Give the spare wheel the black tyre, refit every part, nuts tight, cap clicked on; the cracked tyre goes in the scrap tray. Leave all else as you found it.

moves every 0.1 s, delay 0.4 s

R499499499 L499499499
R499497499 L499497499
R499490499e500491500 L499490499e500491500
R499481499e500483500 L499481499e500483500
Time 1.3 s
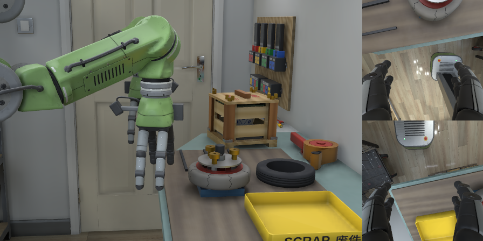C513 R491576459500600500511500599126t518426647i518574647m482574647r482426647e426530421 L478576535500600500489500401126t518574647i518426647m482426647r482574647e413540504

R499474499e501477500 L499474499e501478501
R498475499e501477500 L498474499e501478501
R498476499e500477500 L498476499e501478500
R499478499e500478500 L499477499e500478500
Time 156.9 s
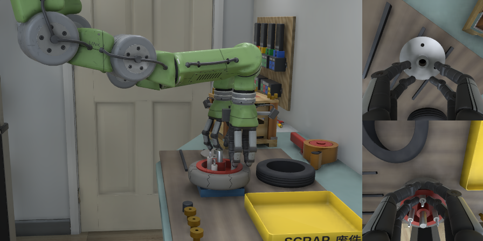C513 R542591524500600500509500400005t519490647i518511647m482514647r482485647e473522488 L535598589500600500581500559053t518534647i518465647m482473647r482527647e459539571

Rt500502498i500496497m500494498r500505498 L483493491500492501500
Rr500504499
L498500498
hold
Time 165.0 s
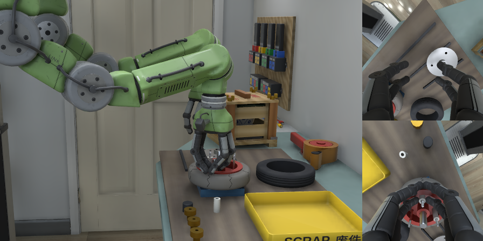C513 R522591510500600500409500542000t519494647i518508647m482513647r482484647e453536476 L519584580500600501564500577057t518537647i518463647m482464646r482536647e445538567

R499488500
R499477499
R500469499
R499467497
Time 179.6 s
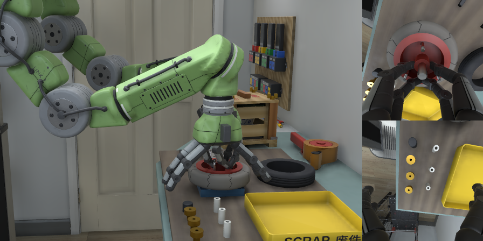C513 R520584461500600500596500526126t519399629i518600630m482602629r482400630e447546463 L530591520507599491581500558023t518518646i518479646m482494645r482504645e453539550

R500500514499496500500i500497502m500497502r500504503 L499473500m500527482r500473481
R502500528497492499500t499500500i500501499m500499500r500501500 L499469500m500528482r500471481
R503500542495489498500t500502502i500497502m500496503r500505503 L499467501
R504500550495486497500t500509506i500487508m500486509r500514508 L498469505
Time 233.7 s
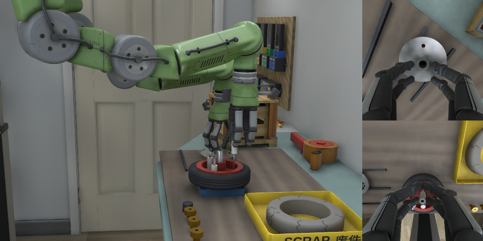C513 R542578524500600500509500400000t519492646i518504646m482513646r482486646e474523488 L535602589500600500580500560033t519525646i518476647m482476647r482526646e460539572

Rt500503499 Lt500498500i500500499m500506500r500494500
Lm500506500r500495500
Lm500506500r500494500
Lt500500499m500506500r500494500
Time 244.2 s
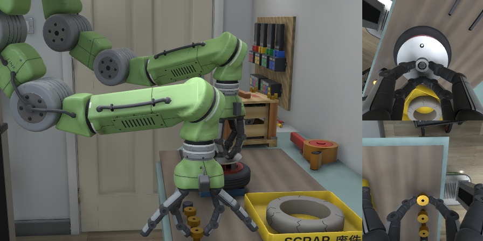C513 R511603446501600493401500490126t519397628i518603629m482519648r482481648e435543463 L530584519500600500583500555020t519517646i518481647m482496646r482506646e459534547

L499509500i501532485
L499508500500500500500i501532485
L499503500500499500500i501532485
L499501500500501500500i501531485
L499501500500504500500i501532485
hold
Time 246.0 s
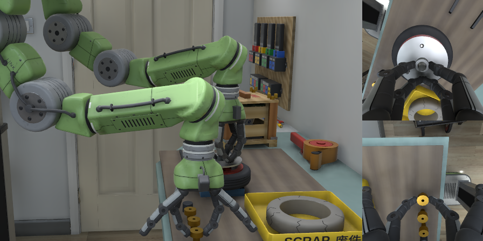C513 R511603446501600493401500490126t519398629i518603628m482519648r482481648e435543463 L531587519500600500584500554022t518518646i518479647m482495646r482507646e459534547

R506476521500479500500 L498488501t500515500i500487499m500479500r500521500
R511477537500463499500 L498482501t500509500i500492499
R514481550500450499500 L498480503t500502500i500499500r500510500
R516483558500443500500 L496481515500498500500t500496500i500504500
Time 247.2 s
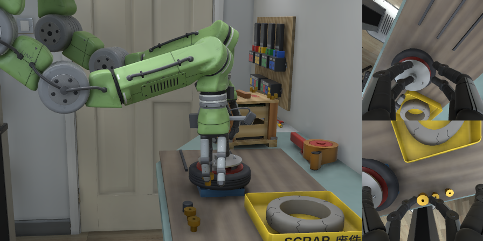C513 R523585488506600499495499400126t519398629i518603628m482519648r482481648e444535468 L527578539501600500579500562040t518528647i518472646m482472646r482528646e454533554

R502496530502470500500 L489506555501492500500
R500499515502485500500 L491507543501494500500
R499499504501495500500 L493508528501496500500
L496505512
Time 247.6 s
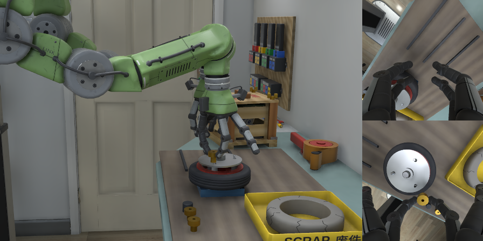C513 R526579512505600504568499426126t519398629i518603628m482519648r482481648e453529475 L523581564500600500570500571040t518528647i518472646m482472646r482528646e448536562

L498501503
hold
L500499499500500500500
hold
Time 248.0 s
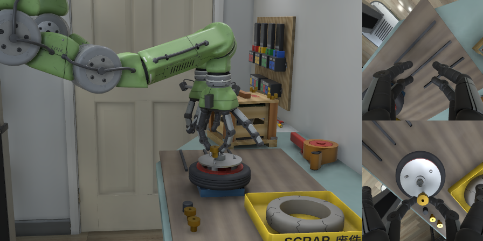C513 R527579518504600506581500441126t519398629i518603628m482519648r482481648e456528478 L520584581500600500564500577040t518528647i518472646m482472646r482528646e445538567

hold
hold
hold
L498499498
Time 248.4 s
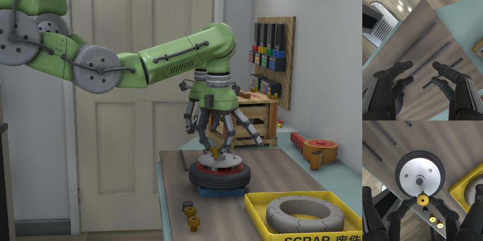C513 R527579517504600506581500441126t519398629i518603628m482519648r482481648e456528478 L520584581500600500564500577040t518528647i518472646m482472646r482528646e445538567

hold
R499499499
hold
hold
hold
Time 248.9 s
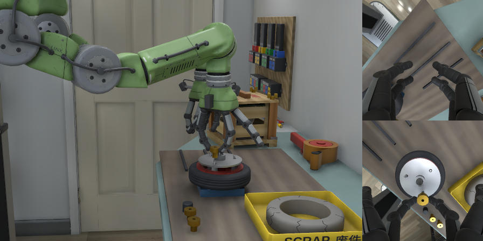C513 R527579518504600506581500441126t519398629i518603628m482519648r482481648e456528478 L520584581500600500564500577040t518528647i518472646m482472646r482528646e445538567

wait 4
R498501499
R498502499
R498505499
R499507500
R499507500
R499505499
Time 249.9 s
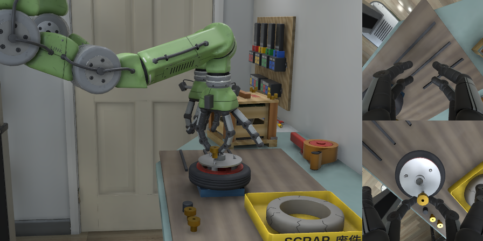C513 R526579517504600506581500441126t519398629i518603628m482519648r482481648e456528478 L520584580500600500564500577040t518528647i518472646m482472646r482528646e445538567

hold
R499501499 L499499499
hold
hold
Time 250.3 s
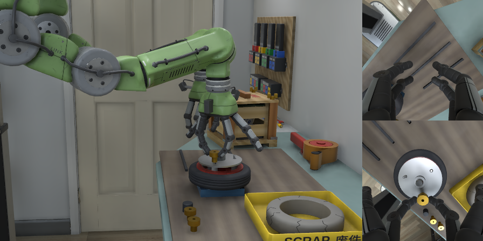C513 R526582518504600506581500441126t519398629i518603628m482519648r482481648e456529478 L520584580500600500564500577040t518528647i518472646m482472646r482528646e445538567

R501501496500524500500
R503501494500548500500
R503500492500560500500
R502500492500560500500
R500500492500561500500
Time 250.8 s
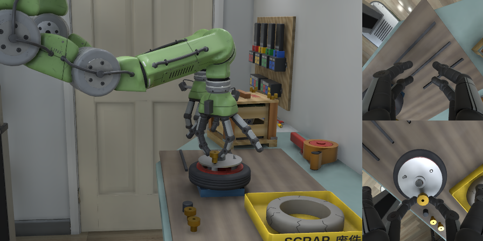C513 R526582517504600506579500439126t519398629i518603628m482519648r482481648e456529478 L519584580500600500564500577040t518528647i518472646m482472646r482528646e445538567

R499499491499561500500
R497499491499561500500
R495500492500560500500
R494500493500561500500
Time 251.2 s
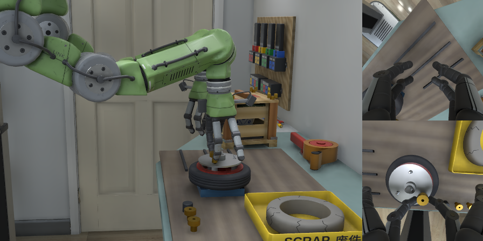C513 R528582514507600501507501400126t519398629i518603628m482518648r482481648e456532478 L520584580500600500564500577040t518528647i518472646m482472646r482528646e445538567

R493500494500561500500
R492500496499561500500
R491500498500561500500
R491500500500560501500
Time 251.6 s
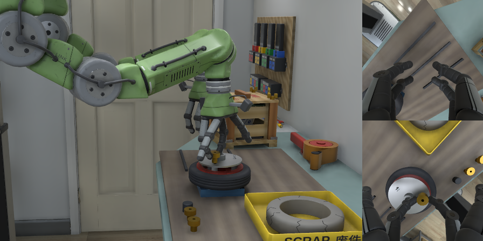C513 R527582511505600496428500430126t519398629i518603628m482518648r482481648e456534478 L520584580500600500564500577040t518528647i518472646m482472646r482528646e445538567

R491500501500560501500e503501501 Le502505500
R492500503500561501500
R493499504500561500500
R494499506500561500500e502503501
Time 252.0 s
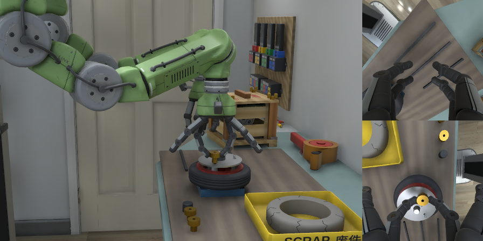C513 R523582510500600494401501510126t519398629i518603628m482518648r482481648e457537478 L519584580500600500564500577040t518528647i518472646m482472646r482528646e445538567

R496500507500560501500e502502501 Le501498500
R497500507500561501500
R499499507500560501500e501504501
R501499507500560500500
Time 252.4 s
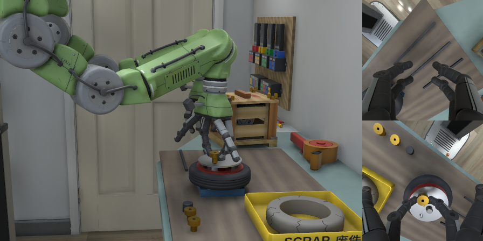C513 R520582512495600496444500583126t519398629i518603628m482519648r482482648e457538479 L520584580500600500564500577040t518528647i518472646m482472646r482528646e446539567

R502500507500561500500
R504500506500561500500
R505499504501561500500
R506499503501561500500
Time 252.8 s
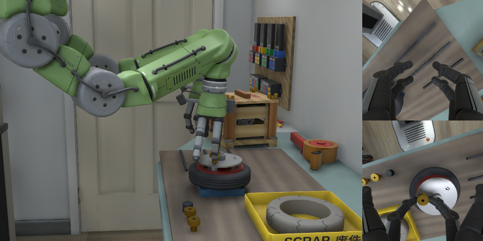C513 R520582515493600502526500596126t519398629i518603628m482519648r482482648e458540479 L519584580500600500564500577040t518528647i518472646m482472646r482528646e445539567

R506500502500557500500
R504500500500536500500
R501499499500514500500
R499499499
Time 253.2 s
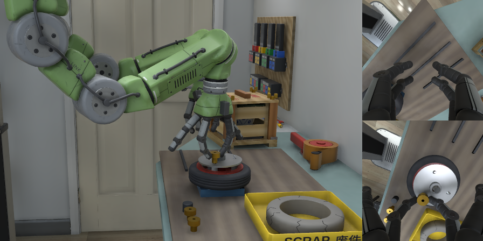C513 R522582518497600507591500542126t519398629i518603628m482519648r482482648e459544479 L520584580500600500564500577040t518528647i518472646m482472646r482528646e445539567

R499500499500500500500
hold
R499499499m500504500r500494500
Rm500507500r500493499
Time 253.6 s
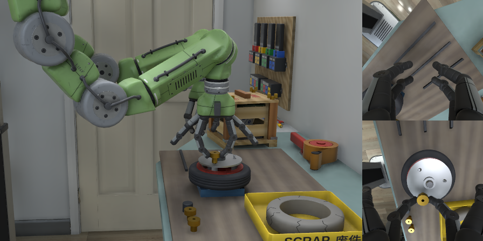C513 R524582518500600507600500500126t519398629i518603628m482519648r482482648e459545480 L520584580500600500564500577040t518528647i518472646m482472646r482528646e445539567

Rm500508500r500493499
Rm500505500
Rm500500499r500499499
hold
Rm500499499
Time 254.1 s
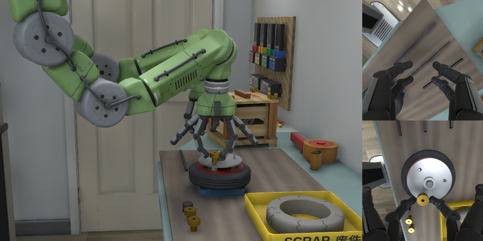C513 R524582518500600507600500500126t519398629i518603628m482523648r482477648e459545480 L520584580500600500564500577040t518528647i518472646m482472646r482528646e445539567

hold
Rm500500499
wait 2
R496498499500476500500
R492496499500452500500
R491497497500441500500
R492498495500440500500
R493499493500439500500
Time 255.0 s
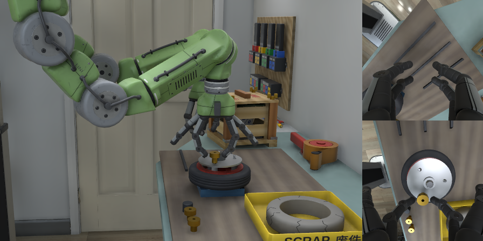C513 R524582518500600507600500500126t519398629i518603628m482524647r482475647e459545480 L520584580500600500564500577040t518528647i518472646m482472646r482528646e445539567

R494499492501439500500
R496500491501439500500
R498500491500439499500
R500500491500439499500
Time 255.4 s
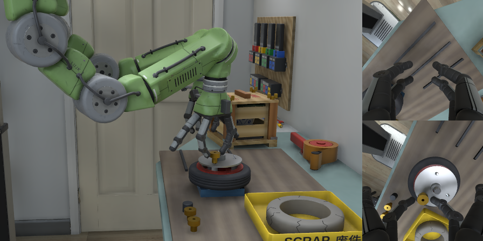C513 R521582517495600505573500568126t519398629i518603628m482524647r482475647e459542480 L520584580500600500564500577040t518528647i518472646m482472646r482528646e445539567

R502499491500440500500
R504499492500439500500
R505500493500439499500
R506500495500439499500
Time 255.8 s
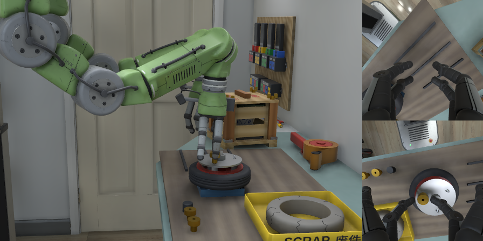C513 R519582514493600500494500600126t519398629i518603628m482524647r482475647e458538479 L520584580500600500564500577040t518528647i518472646m482472646r482528646e445539567

R507499496500440499500e499490500
R507499499500439499500e499489500 Le501503500
R507499500500439499500
R507500502500439500500
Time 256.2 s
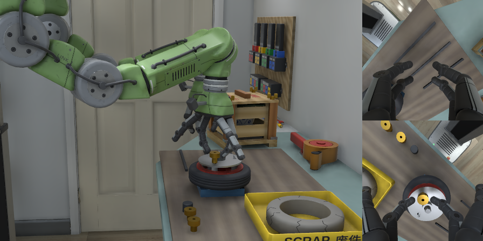C513 R521582510496600495420500560126t519398629i518603628m482524647r482475647e457535478 L520584580500600500564500577040t518528647i518472646m482472646r482528646e445539567

R507499503500440499500
R505499505500440499500
R503499506500440499500
R502499507500440500500
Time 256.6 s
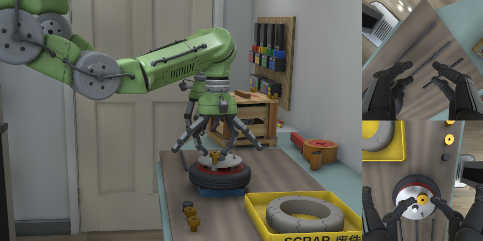C513 R525582510502600494403500477126t519398629i518603628m482524647r482475647e456531478 L519584580500600500564500577040t518528647i518472646m482472646r482528646e446540567

R501500507500440500500
R499499508501439500500
R497500507501439500500
R495501507501439499500
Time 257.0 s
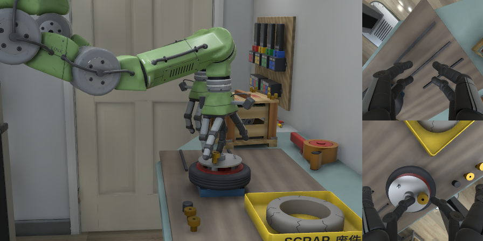C513 R528581512506600497454500411126t519398629i518603628m482524647r482475647e456528478 L520584580500600500564500577040t518528647i518472646m482472646r482528646e446539567

R494502506500444499500
R496501503500464500500
R498500501500486500500
hold
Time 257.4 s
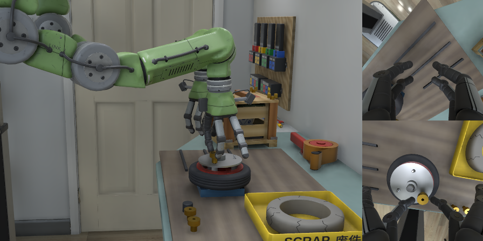C513 R528582516506600503539500408126t519398629i518603628m482524647r482475647e456526478 L520584580500600500564500577040t518528647i518472646m482472646r482528646e446539567

hold
Rm500493500r500508500
Rr500507500
Rm500493500r500507500
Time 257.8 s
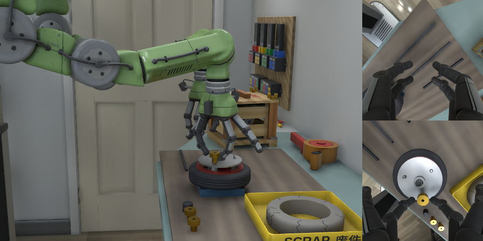C513 R526582518504600505581500441126t519398629i518603628m482524647r482475647e456524478 L519584580500600500564500577040t518528647i518472646m482472646r482528646e446539567

Rm500494500r500506500
Rm500493500r500508499
Rm500492499r500508499
R499500499m500491499r500510498
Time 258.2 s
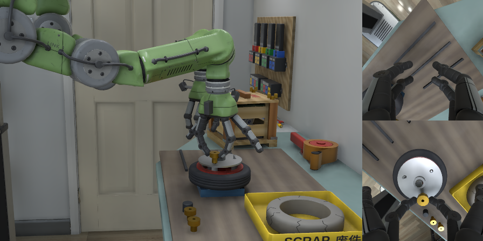C513 R526582518504600505580500441126t519398629i518603628m482519647r482481647e456524478 L520584580500600500564500577040t518528647i518472646m482472646r482528646e446539567

Rm500489497r500511497
Rm500488496r500512496
Rm500487496
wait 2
R501500497500524500500
R503500494500548500500
R503500492501560500500
R502500491500560500500
R500501491500561500500
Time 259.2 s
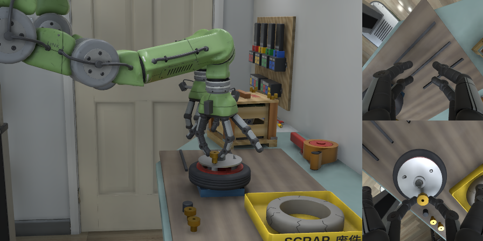C513 R526582517504600505579500439126t519398629i518603628m482518648r482482648e456524478 L520584580500600500564500577040t518528647i518472646m482472646r482528646e446539567

R498501491500561500500
R496500491500561500500
R495500492500561500500
R493500493500561500500
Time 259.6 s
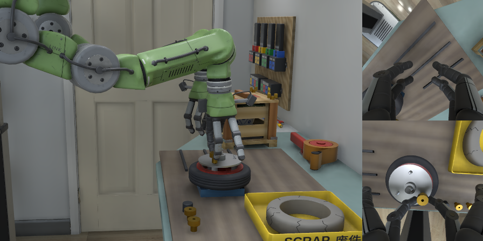C513 R528582514507600500507500400126t519398629i518603628m482518648r482481648e456527478 L520584580500600500564500577040t518528647i518472646m482472646r482528646e446539567

R492500494500560500500
R491500496499560501500
R491500498499561501500
R491501500500561500500
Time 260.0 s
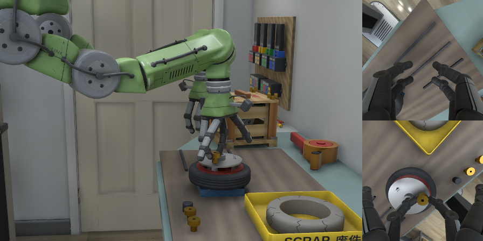C513 R527582511505600496428501431126t519398629i518603628m482518648r482481648e456530478 L520584580500600500564500577040t518528647i518472646m482472646r482528646e446539567

R491500501500561500500e501505501
R492500503500560501500e502502501
R493500504500560501500e503505501 Le501499500
R494500506500561500500
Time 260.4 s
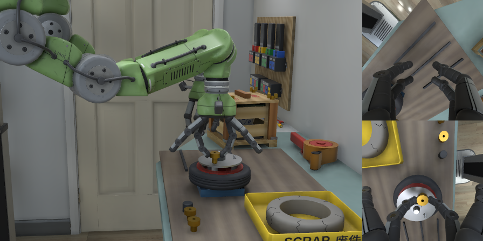C513 R523582510499600493401500510126t519398629i518603628m482518648r482481648e456532478 L520584580500600500564500577040t518528647i518472646m482472646r482528646e446539567

R495500507500561500500
R497500507500561501500
R499500507500561501500
R501500507500561501500
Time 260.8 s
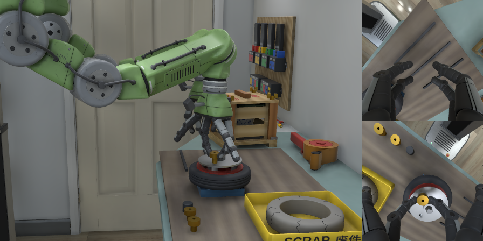C513 R520582512495600496443500582126t519398629i518603628m482518648r482482648e457535478 L520584580500600500564500577040t518528647i518472646m482472646r482528646e446539567

R502500507500561500500
R504500506500561500500
R505500505500560500500
R506500503501560500500
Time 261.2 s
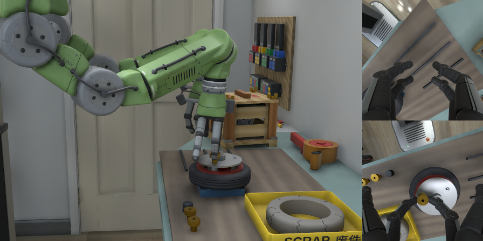C513 R520582515493600502527500596126t519398629i518603628m482518648r482482648e458539479 L520584580500600500564500577040t518528647i518472646m482472646r482528646e446539567

R507500501501557500500
R504500500500537500500
R501500500500515500500
hold
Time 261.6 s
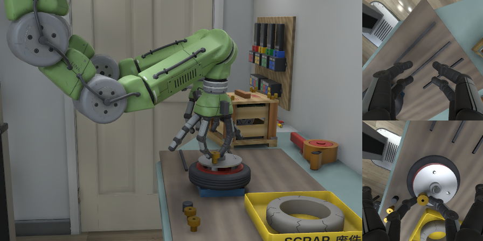C513 R522582518497600506591500542126t519398629i518603628m482518648r482482648e459543480 L520584580500600500564500577040t518528647i518472646m482472646r482528646e446539567

R499500499
Rm500506500r500494500
Rm500507500r500493500
Rr500493499
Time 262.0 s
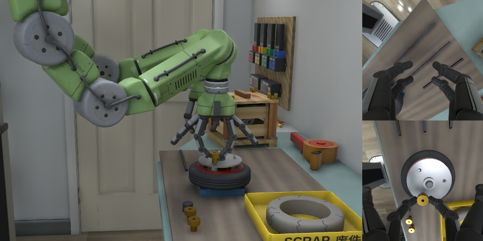C513 R524582518500600507600500499126t519398629i518603628m482518648r482482648e459545480 L520584580500600500564500577040t518528647i518472646m482472646r482528646e446539567

Rm500505499
Rm500501499r500499499
Rm500500499
Rr500501500
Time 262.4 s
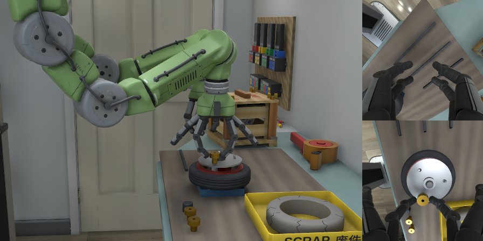C513 R524583518500600507600500499126t519398629i518603628m482523648r482477648e459545480 L520584580500600500564500577040t518528647i518472646m482472646r482528646e446539567

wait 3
R496497499500476500500
R492496498500452500500
R491496496500440500500e498488499 Le501501500
R491498494500439500500m500500499
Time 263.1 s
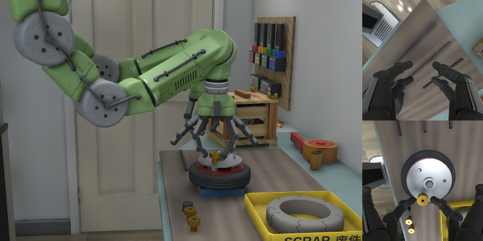C513 R524583518500600507600500499126t519398629i518603628m482524647r482475647e459545480 L520584580500600500564500577040t518528647i518472646m482472646r482528646e446539567

R493499493500439500500
R495501492500439500500
R497499492500440500500
R498499491500439500500
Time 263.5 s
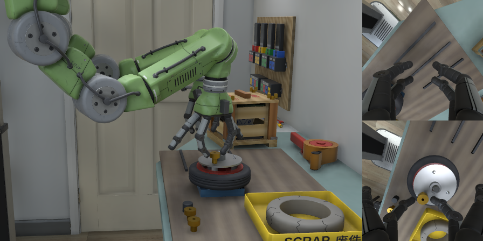C513 R521581517496600506580500560126t519398629i518603628m482524647r482476647e459543479 L519584580500600500564500577040t518528647i518472646m482472646r482528646e446540567

R500499491500439499500
R501500491500439499500
R503500492500439500500
R505499493500439500500
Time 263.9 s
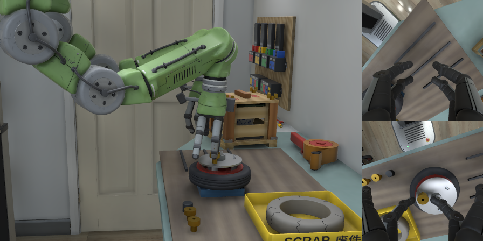C513 R520581514493600500506500600126t519398629i518603628m482524646r482476647e458539479 L520584580500600500564500577040t518528647i518472646m482472646r482528646e446539567

R507499495500440500500
R507500496500440499500
R507500499500439499500
R507499500500440499500
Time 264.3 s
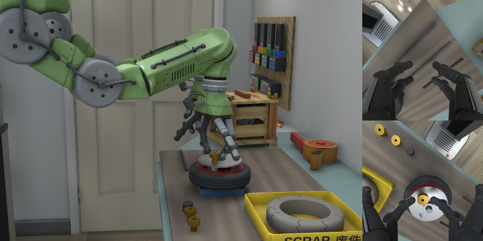C513 R521582511495600495427500568126t519398629i518603628m482524646r482476647e457535478 L519584580500600500564500577040t518528647i518472646m482472646r482528646e446539567

R507499502500439500500
R507499503500439500500
R505499505500440499500
R504499506501440499500
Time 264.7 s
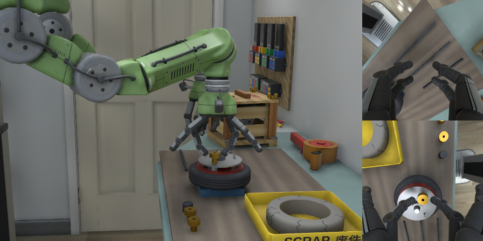C513 R524582510501600493401500488126t519398629i518603628m482524646r482476647e456532478 L520584580500600500564500577040t518528647i518472646m482472646r482528646e446540567

R502499507501439500500
R501499507500439500500
R499500507500440499500
R497500508501440499500
